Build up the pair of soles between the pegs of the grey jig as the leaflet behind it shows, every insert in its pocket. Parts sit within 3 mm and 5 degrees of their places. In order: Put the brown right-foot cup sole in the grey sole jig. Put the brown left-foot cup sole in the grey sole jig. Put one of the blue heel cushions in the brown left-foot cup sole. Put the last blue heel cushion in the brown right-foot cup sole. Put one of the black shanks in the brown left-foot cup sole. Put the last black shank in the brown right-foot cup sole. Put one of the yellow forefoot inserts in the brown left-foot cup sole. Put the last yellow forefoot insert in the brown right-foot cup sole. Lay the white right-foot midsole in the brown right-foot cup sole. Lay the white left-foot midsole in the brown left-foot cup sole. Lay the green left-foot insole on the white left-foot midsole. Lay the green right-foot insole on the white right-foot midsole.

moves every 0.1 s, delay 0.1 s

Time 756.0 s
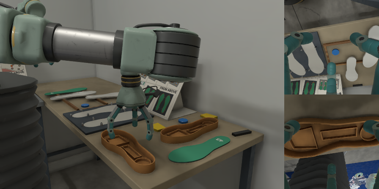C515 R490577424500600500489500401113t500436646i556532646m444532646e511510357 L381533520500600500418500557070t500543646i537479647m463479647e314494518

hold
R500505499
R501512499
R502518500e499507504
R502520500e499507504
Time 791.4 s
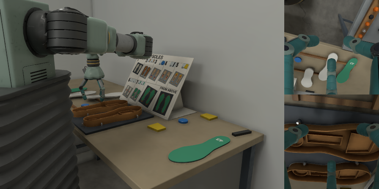C515 R441575526501600500598499520085t500449647i544525647m457525647e495513483 L343533527500600500401500513041t500528646i525486647m475485647e284494493

R485498515t500505500i490494500m510494500 Lt500496500i496503500m504502500
R484498516500498500500t500511500i489494500m511494500 Lt500498501i498501501m502501501
R484498516500498501500t500512500i490495500m509495500 Lt500499502i500500502m500500502
R484498517t500512500i495497500m505497500 Lt500495498i492505497m508505497
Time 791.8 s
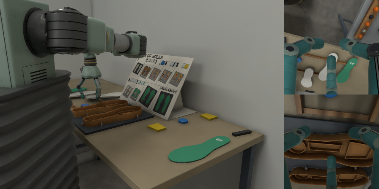C515 R436575531501600500598499521061t500457647i532518647m469518647e488513487 L343533527500600500401500513032t500524646i521488646m479488646e284494493

R484499517501498501500t500503499i496498499m504498499 Lt500499500i499501500m501501500
R484499517t500509497i487492495m513493495 Lt500495498i493504497m507504497
R484500516500498500500t500503499i496498499m503498499 Lt500502502i504498502m497498502
R484500516500498500500t500511497i489494496m510494496
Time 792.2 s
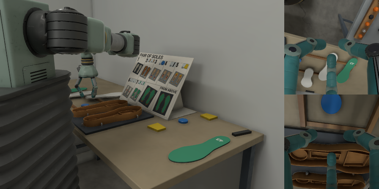C515 R431575537501600500597499523039t500468645i522513645m478513644e481512490 L343533527500600500401500513022t500520645i515491645m484491645e284494493

R485501515t500500501i506503502m494503502
R485502514501498501500 Lt500501500
R487504512t500496502m493504503
R489506510
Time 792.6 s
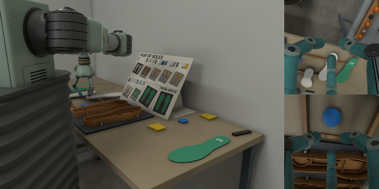C515 R426576542500600500597500525042t500470646i525514646m475514646e474512492 L343533527500600500401500513029t500523647i520489647m481489647e284494493

R491507508500499500500
R494509506
R497509503
R499509501
